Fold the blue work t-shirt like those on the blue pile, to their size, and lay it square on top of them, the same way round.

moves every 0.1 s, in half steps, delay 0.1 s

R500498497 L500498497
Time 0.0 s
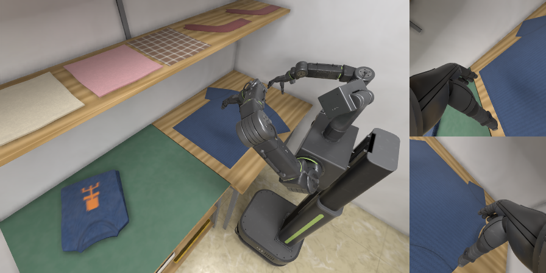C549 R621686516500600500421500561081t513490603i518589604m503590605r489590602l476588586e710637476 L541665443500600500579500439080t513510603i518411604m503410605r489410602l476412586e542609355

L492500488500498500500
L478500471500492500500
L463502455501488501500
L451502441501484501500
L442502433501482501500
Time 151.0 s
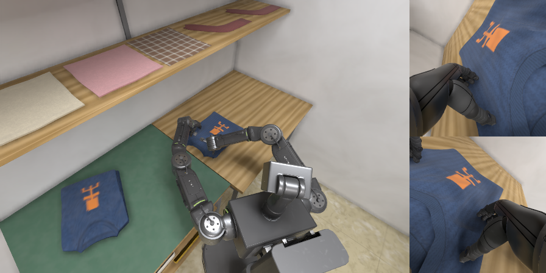C549 R526738436494599509563497577076t512495605i518584606m503583605r489584602l476582589e580662396 L491738471491599513436504423075t513504604i518417605m503417606r490416602l477418589e478691375

R501508499 L503508497
R501508499 L500508497
L500508497
R501506499 L500508497
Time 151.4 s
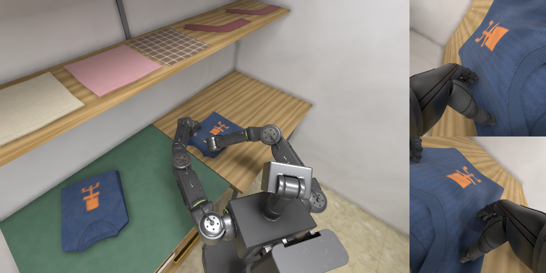C549 R526739436494599509563497577076t512495605i518584606m503583605r489584602l476582589e580663396 L491739471491599513436504423075t513504604i518417605m503417606r490416602l477418589e478692375

R500506500t501500500 L501508499t500501500
R500506500
R501506501t501501500m501500500 Li499500500
hold
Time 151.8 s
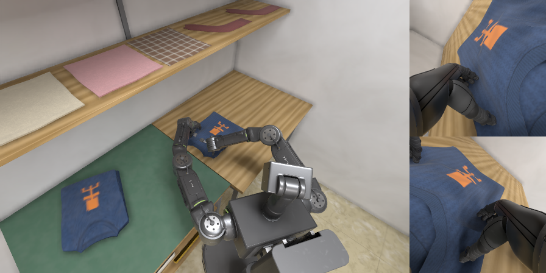C549 R526740436494599509563496577077t512494605i518584606m503584605r489584602l476582589e580664397 L491740471491599513436504423076t513505604i518416605m503417606r490416602l477418589e479692375

hold
hold
Rt501502500
Lt499500500
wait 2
Rt501503501
hold
R501504499 Li500501500
L500504497
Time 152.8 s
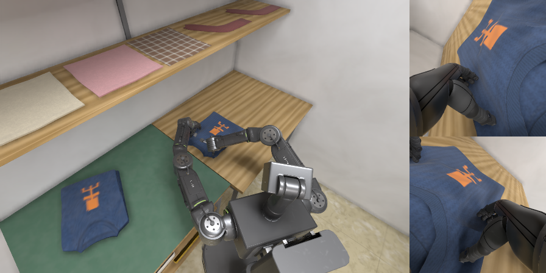C549 R526740436494599509563497577076t513495604i518584606m504584605r489584602l476582589e580664397 L491740471491599512437504423076t513505604i517417605m503417606r490416602l477418589e479692375

Rr501500500
R500506500 L500506497
Rt500503501 Li501500500m500500499
R500504500t500504501i500499500m500499500r500496500l500499501 Lt500497501i500502501r500504500l500501501
Rt500513502i500495501m500497500r499494500l500497501 Lt500489502i500507501m500502500r500506500l500503502
R500506500t500522501i499490501m500494500 Lt501481501i500511501m500504500
Rt501527500i499488501m500493500 L501506499t501476501i500512501m500506501
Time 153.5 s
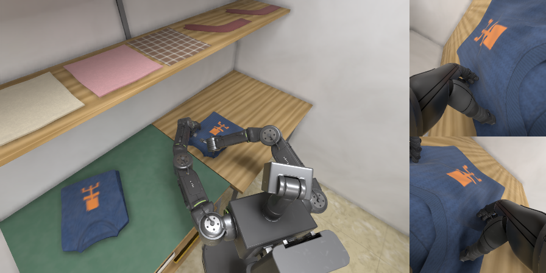C549 R526740436494599509563497577071t513498605i518581606m504582605r490581602l477580590e580664397 L491740471491599512437504423071t512502605i517419606m503417605r490421602l477420590e479693375

R501506501t501526498i499488501m500493500r500497500l500499501 Lt502474499i500512501m500506501r500502500l500501500
Rt501520497i500490500m500492500r500496500l500497501 Lt502479498i500510500m500506500r500503500l500501501
Rt500517495i500486498m500486500r500491500l500492502 Lt502482496i500510499m500506499r500504500l500502501
Rt500505498i500491498m500489500r500487500l500488501 L503506500t502485495i500515497m500513498r500508500l499506500
